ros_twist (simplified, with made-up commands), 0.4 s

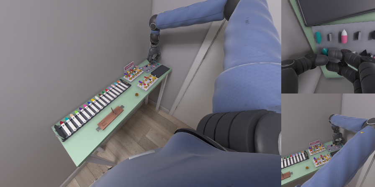R 868 -527 43, 19 -18 -96, -8 98 -20, 0, tips 0 -11 159, 15 9 161, -15 6 160. Base. Camera 126 -40 571, 58 -27 -77, -42 -91 0

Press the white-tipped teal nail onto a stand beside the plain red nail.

twist: {linear: {x: -0.090, y: 0.073, z: 0.017}, angular: {x: 0.08, y: 0.11, z: 1.26}}
gripper: {position: 0.000}
thumb: {thumb_x: 0.000, thumb_y: 0.005, thumb_z: -0.004}
index: {index_x: 0.000, index_y: -0.003, index_z: -0.003}
middle: {middle_x: 0.000, middle_y: -0.003, middle_z: -0.004}
cmd_vel: {linear: {x: 0.000, y: 0.000}, angular: {z: 0.000}}
